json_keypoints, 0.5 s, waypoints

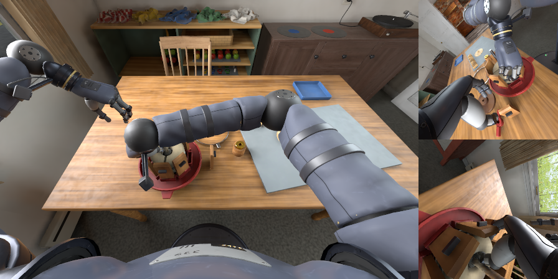R 401 200 122, 50 -21 -84, 0 97 -25, 35, tips 15 18 124, 23 68 125, 6 67 125, -10 40 63, -21 39 57. L 478 318 204, 0 -3 -100, -6 100 -3, 45, tips 15 -17 124, 24 -77 125, 6 -77 125, -10 -40 66, -21 -39 59. Base. Camera 124 1 568, 60 1 -80, 2 -100 0
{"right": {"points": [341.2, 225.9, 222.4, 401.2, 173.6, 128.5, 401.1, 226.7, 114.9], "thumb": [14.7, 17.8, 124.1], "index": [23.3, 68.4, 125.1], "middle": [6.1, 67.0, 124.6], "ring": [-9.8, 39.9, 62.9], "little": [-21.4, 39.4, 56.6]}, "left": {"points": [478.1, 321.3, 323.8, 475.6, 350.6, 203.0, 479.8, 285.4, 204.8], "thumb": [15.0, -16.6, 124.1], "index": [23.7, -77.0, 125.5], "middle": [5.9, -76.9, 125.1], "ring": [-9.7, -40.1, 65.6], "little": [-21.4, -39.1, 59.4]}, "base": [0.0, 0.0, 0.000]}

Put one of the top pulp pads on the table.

{"right": {"points": [341.1, 228.0, 309.9, 401.4, 183.8, 214.0, 401.1, 222.2, 204.3], "thumb": [15.9, 32.1, 121.9], "index": [22.5, 60.4, 123.3], "middle": [6.1, 60.4, 123.1], "ring": [-9.7, 40.5, 57.8], "little": [-20.9, 40.3, 52.8]}, "left": {"points": [477.9, 321.4, 323.9, 475.5, 350.7, 203.1, 479.7, 285.6, 204.8], "thumb": [15.1, -16.4, 124.1], "ring": [-9.8, -39.9, 65.4], "little": [-21.3, -38.7, 58.9]}, "base": [-0.1, 0.0, 0.000]}
